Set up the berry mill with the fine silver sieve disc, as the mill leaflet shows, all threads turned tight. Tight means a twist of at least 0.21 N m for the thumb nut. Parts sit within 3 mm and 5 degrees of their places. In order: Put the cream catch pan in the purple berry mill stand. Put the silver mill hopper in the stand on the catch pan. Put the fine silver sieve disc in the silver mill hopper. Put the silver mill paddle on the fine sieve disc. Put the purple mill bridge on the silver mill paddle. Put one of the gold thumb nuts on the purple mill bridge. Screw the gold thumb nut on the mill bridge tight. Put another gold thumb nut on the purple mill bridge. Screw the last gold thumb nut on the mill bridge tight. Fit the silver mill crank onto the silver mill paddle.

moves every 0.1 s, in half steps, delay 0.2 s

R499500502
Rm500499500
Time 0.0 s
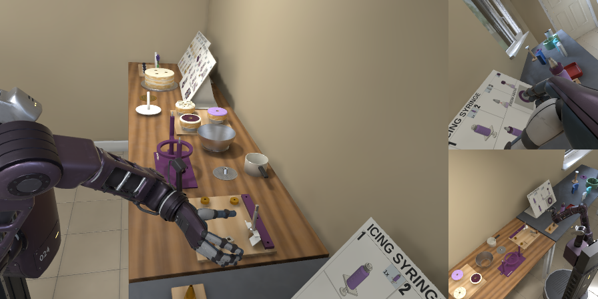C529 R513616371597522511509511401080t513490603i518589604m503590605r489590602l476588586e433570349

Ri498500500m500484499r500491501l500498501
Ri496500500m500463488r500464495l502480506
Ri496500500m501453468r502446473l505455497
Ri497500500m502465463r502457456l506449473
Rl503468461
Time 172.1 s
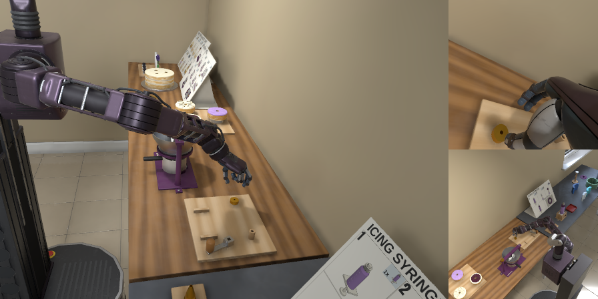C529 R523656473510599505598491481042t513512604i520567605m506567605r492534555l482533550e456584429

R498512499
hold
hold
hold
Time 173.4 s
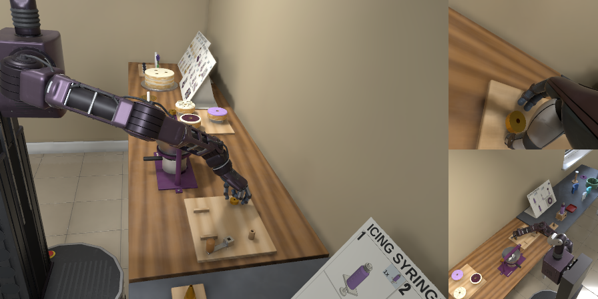C529 R524673472500600499597500475042t513512604i520567605m506567605r492534555l482533550e456594440

Rt500505500i500495500m500495500
hold
Rt500505500i500495500m500495500
Rt500504500i500495500m500495500
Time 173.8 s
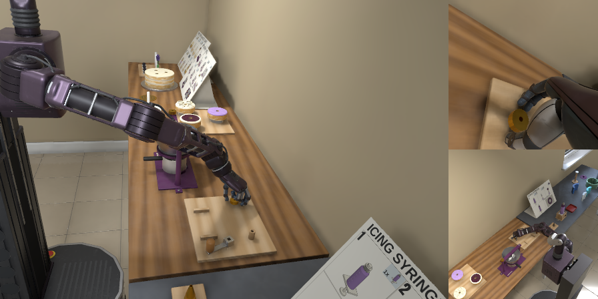C529 R524674472500600499597500475041t513512604i520566605m506566605r492534555l482533550e456595441

Rt500503500i500495500m500495500
Rt500503500i500495500m500495500
Rt500503500i500495500m500495500
Rt500504500i500495500m500495500
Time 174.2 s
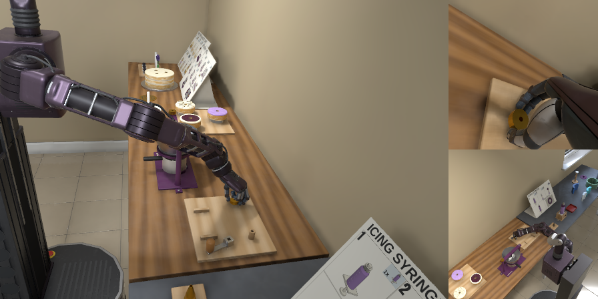C529 R524674472500600499597500475027t513518604i520558605m506558605r492534555l482533550e456595441

Rt500499500i500495500m499500500
Rt500502499i499499499m500498499
Rt500508499i499498499m500497499r500500499l500500499
Rt501512498i499497499m500495498r500500497l500500498
R497494501t501509498l501500498
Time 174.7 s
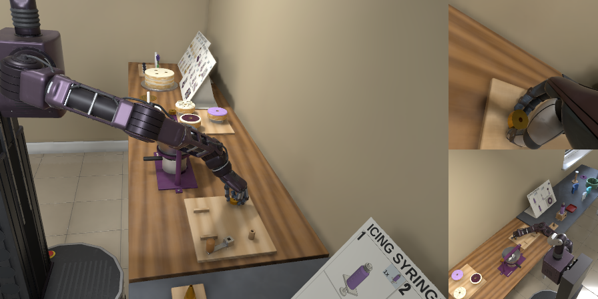C529 R524674472500600499597500475025t513518605i521554606m505556606r492534555l482533550e456595441

R497482501i499495499l501500498
R499466502r500500498l501500498
R497452501t500508499r500500498l500500498e505464485
R498452499r500500498l500500498e503462484
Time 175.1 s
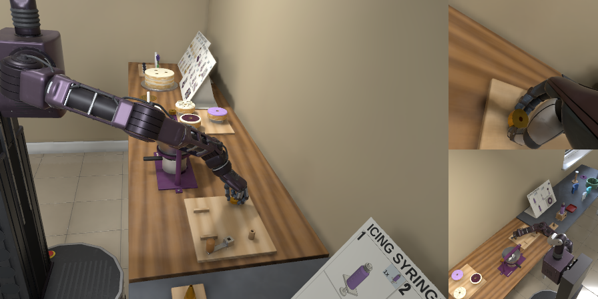C529 R524673472500600499597500475023t513520604i520555605m505555605r492534553l482533548e456594440

R497470501
R497490501t500509498i500496499m500496499r500500498l500501498
hold
hold
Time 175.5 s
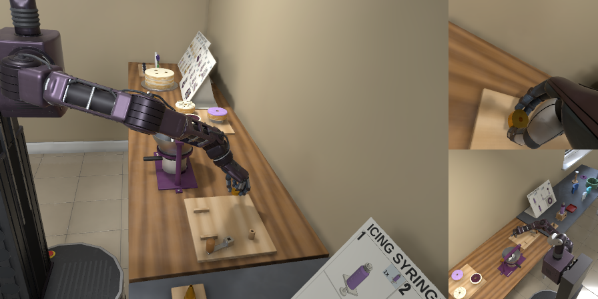C529 R524664472501600500597499475023t513519605i520554605m505555605r492534550l482533546e457588437

R490484505500488500500
R481468509500474500500r500501499l500501499
R474458511500468500500
R469456513500464500500
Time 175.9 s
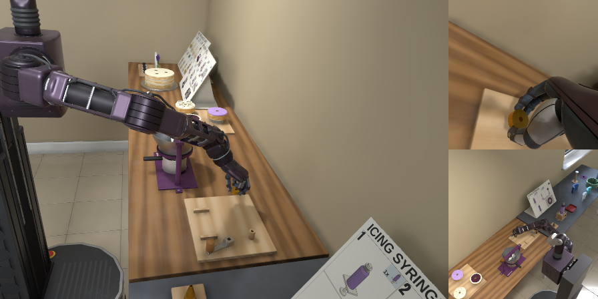C529 R524663473500600499598500478022t513520604i520554605m505555605r492534549l482534544e457587436

R466458515500462500500t500510498i499495499m500494498r499501499
R466458517499462502500t501512498
R466460517501462503500t501512497i499494498
R464460516502462501500r500501499
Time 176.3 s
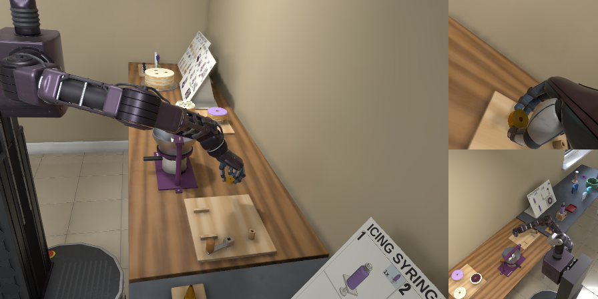C529 R519655475501600499600499501022t513520604i520554605m505555605r492535548l482535543e456579427

R461460517500462500500e491464476
R461462519499460502500e491460482
R461462519501460503500
R461464519501462503500
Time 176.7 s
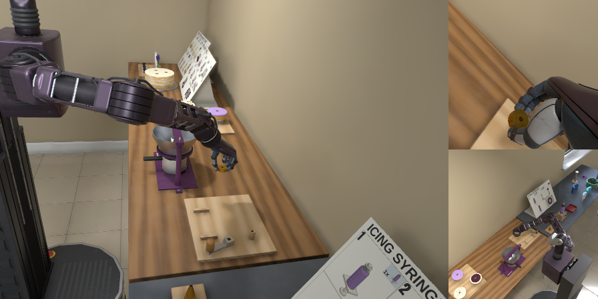C529 R510646478501600500595500533022t513520604i520554605m506555605r491536547l482535543e453573420

R459464517499462502500
R459466519499462502500
R458466521500462500500
R458468521500462500500e490474491
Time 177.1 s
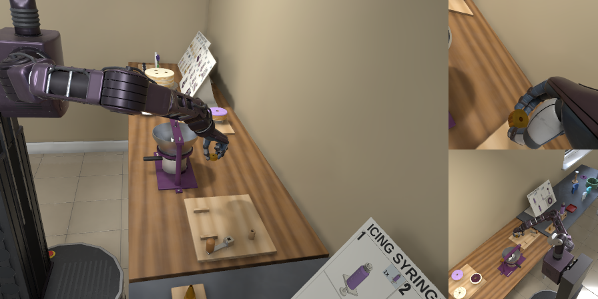C529 R503639482500600500583500556022t513520604i520554605m506555605r491536547l482535543e451566416

R456468520501462503500
R456468520501462503500
R456470520499462502500
R456472522500462500500
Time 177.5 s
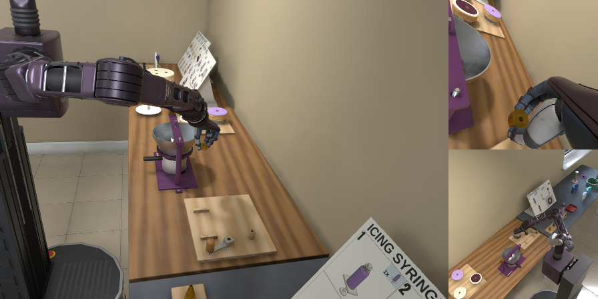C529 R493631486499600500561501579022t513520604i520554605m506555605r491536547l482535543e449561414

R456474522500462500500
R454474521499462502500
R451478523499460502500
R454488521499462502500
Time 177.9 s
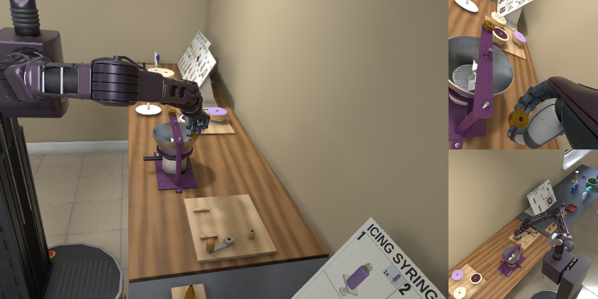C529 R484625490499600500536501593022t513520604i520554605m506555605r491536547l482535543e448561412

R466510517502474501500
R480530511502484501500t501510498i499496499e506516506
R490524505t501508498i499497499m499495498
R495508503
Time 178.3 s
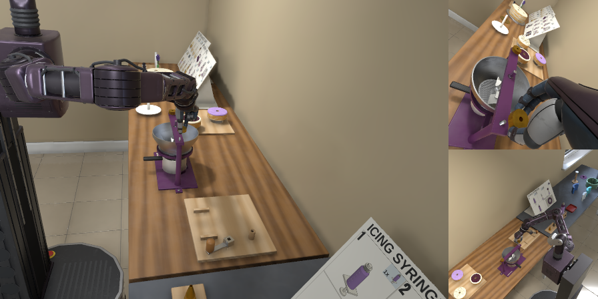C529 R476622494498600499513501599022t513520604i520554605m506555605r491536547l482535543e449564413

hold
hold
R497506501499500497500
R497512501
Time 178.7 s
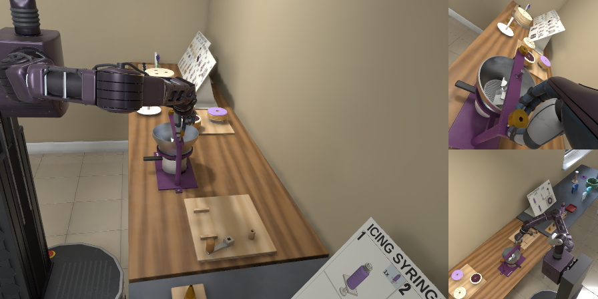C529 R474626495498600500508500600022t513520604i520555605m505555605r491536547l482535543e449565413

R497514503
R499512502
R499508502
R497502501501504498500
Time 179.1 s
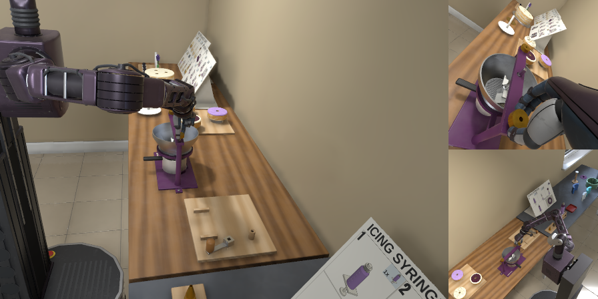C529 R474628495499600499508501600022t513520604i520555605m505555605r491536547l482535543e450565414

R497500501499526497500e496466505
R499500502498548499500e495440515
R499500502500558500500
R498500499499562502500e496470511
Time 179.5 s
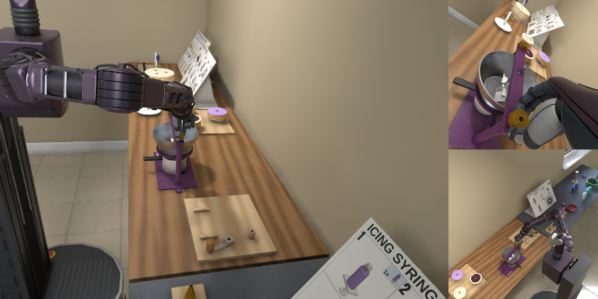C529 R474630495500600500512501599022t513520604i520555605m505555605r491536547l482535543e450563414

R498500499499570502500t500509498i500496499
R499500502500578500500t500510498i499495499
R500500500501588498500t501511498i499494499m500494498
R500500500501602498500m500493498e524516551
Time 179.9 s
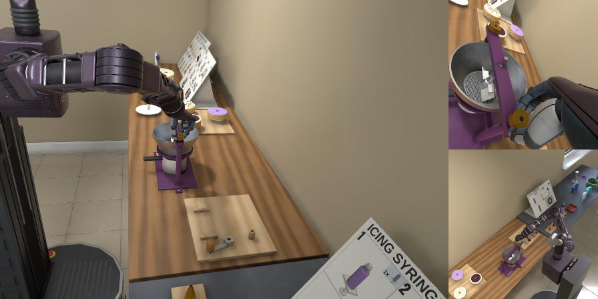C529 R474630495498600499559502581022t512520604i520555605m505555605r491536547l482535543e449557417

R500500500501586498500
R499500502500542500500
Rt501512497m500494498
R498500499500502500500
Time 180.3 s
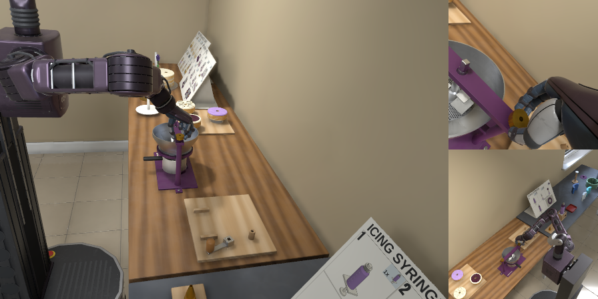C529 R474630495499600500594501534022t512520604i520555605m505555605r491536547l482535543e453560424

Rt501510498i499496499m500495498
Rt501511497i499495498
Rt500506499i500497499m500497499
Rt499500500i500499500m500499500
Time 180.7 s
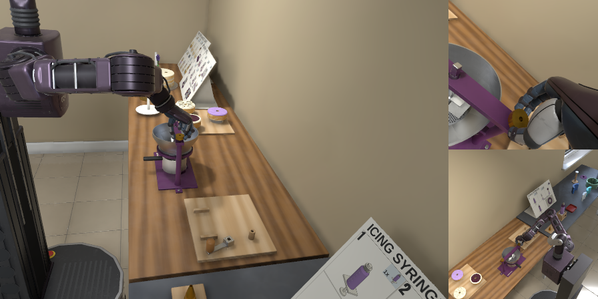C529 R474630495499600501597500523022t513520604i520554605m505555605r491536547l482535543e454560426

Rt500498500i500502500m500502500
Rt500496500i500504500m500504500
Rt500490500i500513500m500512500r500500501l500500501
Rt500488500i499516500m500514500r500497503l500499503
Rt500493500i499511500r500498505
Rr500499503l501499505
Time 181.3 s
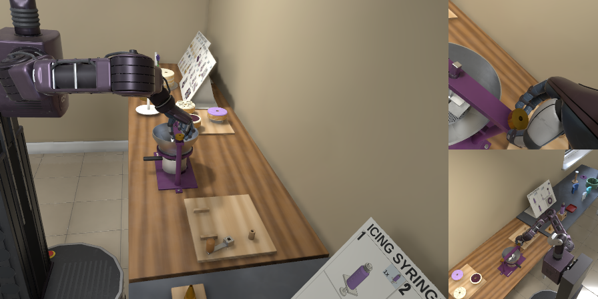C529 R475630494499600501597501523032t512515604i521560606m505560605r492536547l482535543e454560425

Rr500500502
Rr500501503l500499503
R506498508l500500501
R521496515498500499500m501500500r500500503l500500501
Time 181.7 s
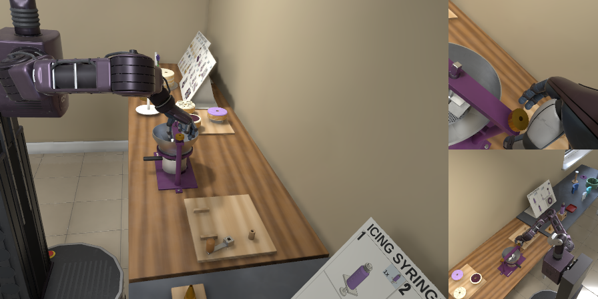C529 R475630495499600501597501523050t512508604i520571606m505571605r492534551l482533548e454560426

R527496521
R525496522
R521498519
R523498513t500508501
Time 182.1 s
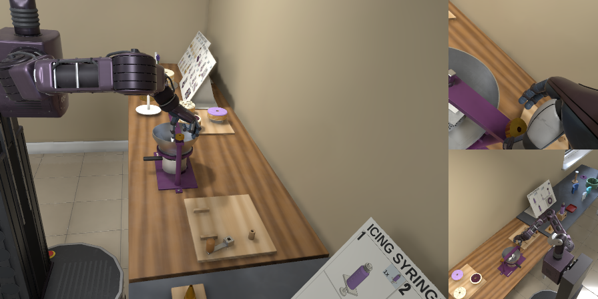C529 R478630497499600500597501523053t512505604i520571606m505571605r492534555l482533550e454560428

R526498504t499510501
R525500495t497512500e499496497
R521500486t494511500
R513500477t491509499
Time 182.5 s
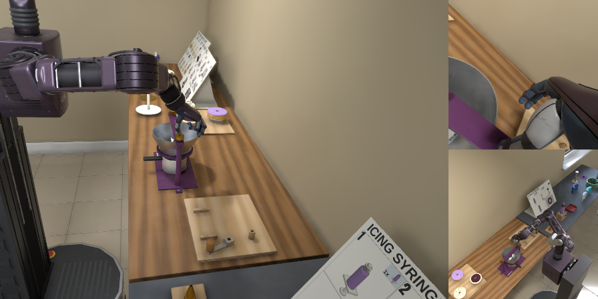C529 R482629500499600500597501523056t517502605i520571606m506571605r492534555l482533550e455561431

R504500472t490505499
R493502475t490501499
R484500483t494497500
R478498491t497495500
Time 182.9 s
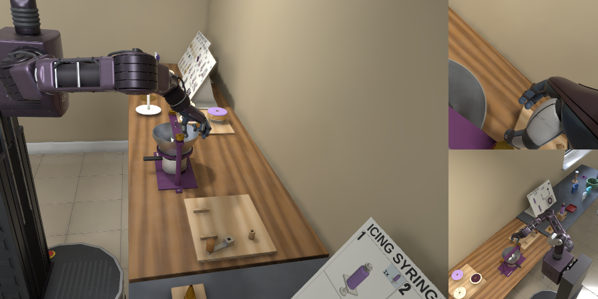C529 R486629496499600500597501523042t513516604i520571606m506571605r492534555l482533550e454560428

R475498499t500494501
R477500507t502494501
R479500514t504492501
R483500522t507492501
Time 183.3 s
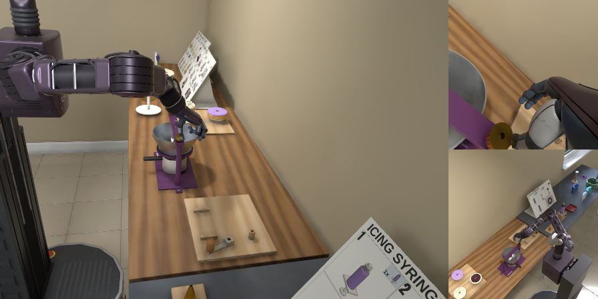C529 R482629493500600500597500523044t506515604i520571606m506571605r492534555l482533550e453561425

R491500529t511494501
R501498530t513498501
R511498524t514504501
R522498517t510509500e502494513
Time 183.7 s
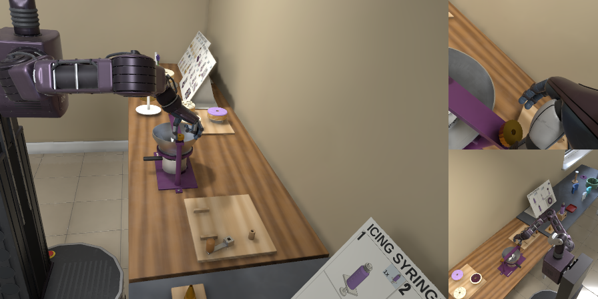C529 R479630496499600500597501523056t504502604i520571606m506571605r492534555l482533550e454561428

R525500506t505511500
R522500496t500509500
R514500488t497506500
R510500482t495503500
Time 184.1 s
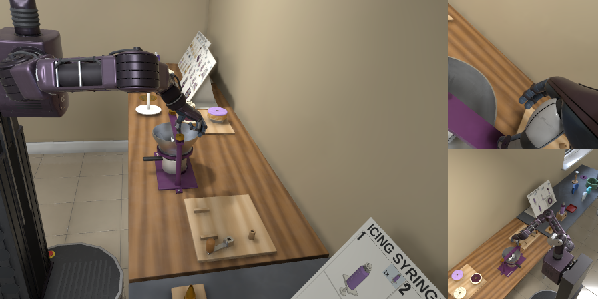C529 R483630500499600500597501523053t520505604i520571606m506571605r492534555l482533550e455560431

R503500478t493501500
R493500475t492498501
R484500478t490495501
R477502487t489491501
